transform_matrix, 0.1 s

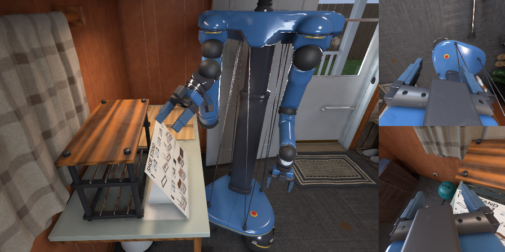R 657 -156 1227, 76 -32 -57, -48 -86 -16, 94. L 232 231 713, 0 0 -100, 10 -100 0, 94. Base. Camera 1154 144 1549, -79 -36 -50, -41 91 -1
right matrix: 0.442 -0.482 0.757 0.657 -0.393 -0.862 -0.319 -0.156 0.806 -0.157 -0.571 1.227; gripper: 0.094
left matrix: 0.995 0.098 -0.003 0.232 0.098 -0.995 0.000 0.231 -0.003 -0.001 -1.000 0.713; gripper: 0.094
base: 0.000 0.000 0.000

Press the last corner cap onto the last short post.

done
